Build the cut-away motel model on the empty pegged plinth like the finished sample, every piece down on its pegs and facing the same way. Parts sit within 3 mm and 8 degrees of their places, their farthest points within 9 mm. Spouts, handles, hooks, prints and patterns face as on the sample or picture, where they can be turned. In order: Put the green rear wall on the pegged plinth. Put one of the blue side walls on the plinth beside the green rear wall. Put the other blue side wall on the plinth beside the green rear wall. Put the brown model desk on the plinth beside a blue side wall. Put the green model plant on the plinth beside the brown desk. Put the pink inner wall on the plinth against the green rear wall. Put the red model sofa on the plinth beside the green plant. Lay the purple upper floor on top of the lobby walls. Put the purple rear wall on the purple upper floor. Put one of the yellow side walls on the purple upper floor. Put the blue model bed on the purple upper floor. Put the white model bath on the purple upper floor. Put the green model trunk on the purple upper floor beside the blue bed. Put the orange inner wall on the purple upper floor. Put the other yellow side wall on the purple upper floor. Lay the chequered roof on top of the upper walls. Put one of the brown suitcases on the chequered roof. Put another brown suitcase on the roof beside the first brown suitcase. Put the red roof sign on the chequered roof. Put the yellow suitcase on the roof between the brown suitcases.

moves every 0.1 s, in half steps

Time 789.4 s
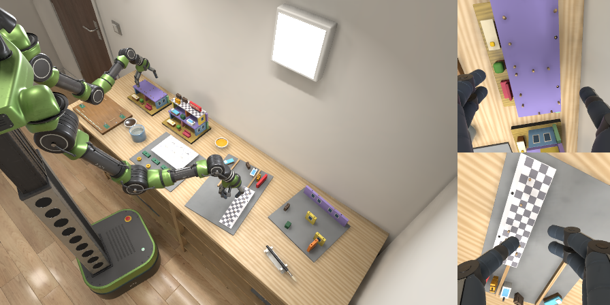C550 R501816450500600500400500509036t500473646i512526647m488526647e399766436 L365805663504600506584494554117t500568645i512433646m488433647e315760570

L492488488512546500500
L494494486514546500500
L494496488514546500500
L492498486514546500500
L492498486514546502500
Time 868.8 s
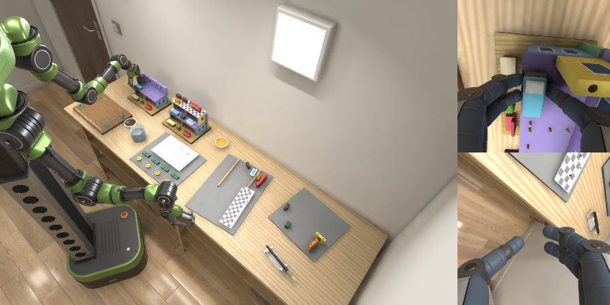C550 R452816413556583494583444506024t500479645i512520647m488520647e351773427 L345823670504600497568499573027t500523644i512479646m488479646e303766577

Lt500508501m500495501
Lt500507501
Lt500506501
Lt500505501m500499500
Lm500499500
L500498500t500502501
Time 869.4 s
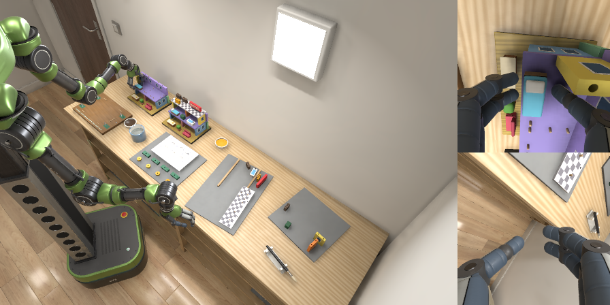C550 R452816413556583494583444506024t500479645i512520647m488520647e351773427 L345823670504600497568499573040t500531645i512473646m488474646e303766577

hold
L500496500t500501501
L498488498t500500501
L498474498
L500458496502500502500t500497500
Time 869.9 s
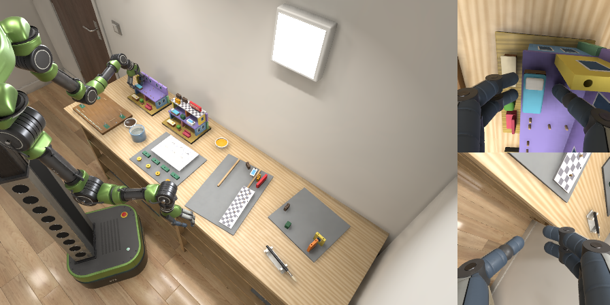C550 R452816413556583494583445506024t500479645i512520647m488520647e351773427 L345821671504600497568499574042t500532647i512473646m488473646e303766577

L504450494504500504500t500496499
L506460490504500506500
L508478490504498508500
L506492492
hold
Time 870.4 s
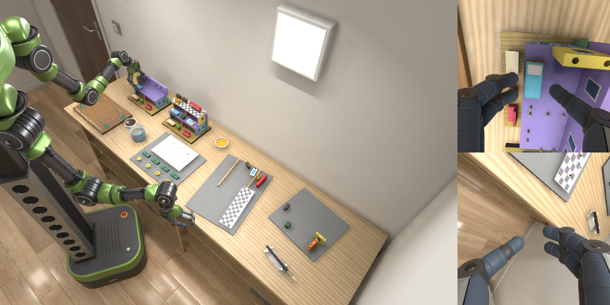C550 R452816413556583494583445506024t500479645i512520647m488520647e351773427 L347815669500600500567500574038t500528646i512473646m488473646e304767576

hold
L498498498
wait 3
Lt500496500i500504500m500504500
Lt500488500i500512500m500512500
Lt500488500
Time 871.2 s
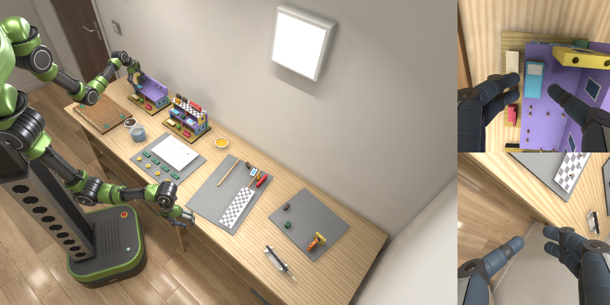C550 R452816413556583494583445506024t500479645i512520647m488520647e351773427 L347815669500600500567500574030t500524646i512477647m488477647e304767576

Lt500488500i500512500m500512500
Lt500496499i500503499m500503499
Lt500486494i500511496m500511496
Lt500497499i500502499m500502499
Lt500489496i500509498m500508498
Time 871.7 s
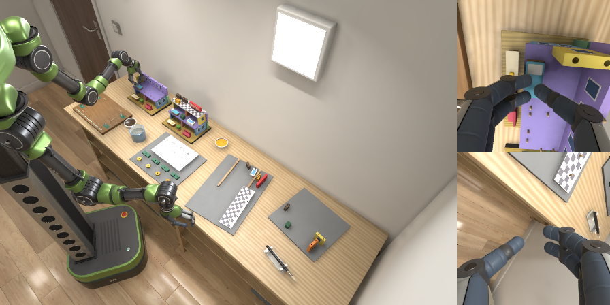C550 R452816413556583494583444506024t500479645i512520647m488520647e351773427 L347815669500600500567500574000t500508642i512490644m488491644e304767576

Lt500504503i500499502m500498502
Lt500498500i500502500m500502500
Lt500506503i500497502m500497502
L498504498
L498510498
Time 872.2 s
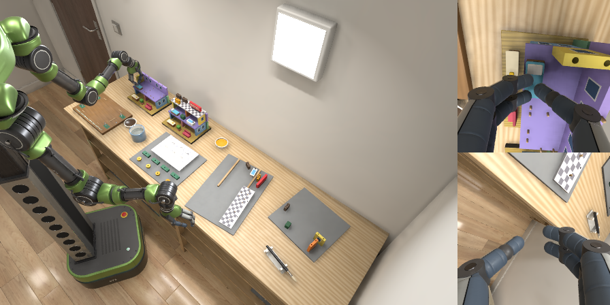C550 R452816413556583494583444506024t500479645i512520647m488520647e351773427 L347815669500600500567500574002t500510645i512490646m488490646e304767576

L498516496
L498516496i500499500
L498514496
L498512496
hold
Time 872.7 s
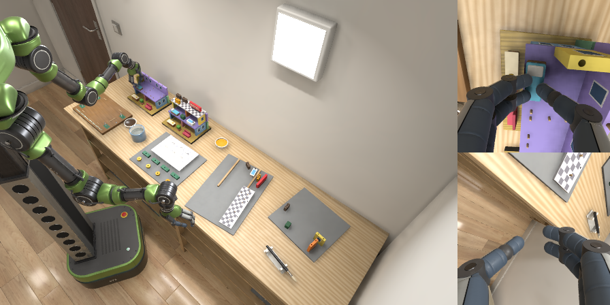C550 R452816413556583494583444506024t500479645i512520647m488520647e351773427 L347818669500600500567500574004t500512645i512490646m488490646e304767575

hold
L500498500i500498502
L500490502i500497502
L500482502i500496503
L500478500
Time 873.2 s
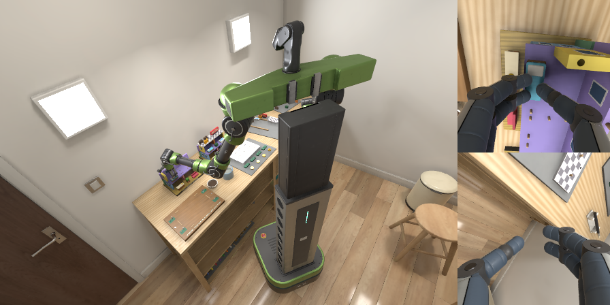C541 R616761610506583556494445583024t500479645i512520647m488520647e602717508 L360762504500600500426500567005t500512645i512489647m488490646e453712461

Li500499500
Li500501499
hold
hold
hold
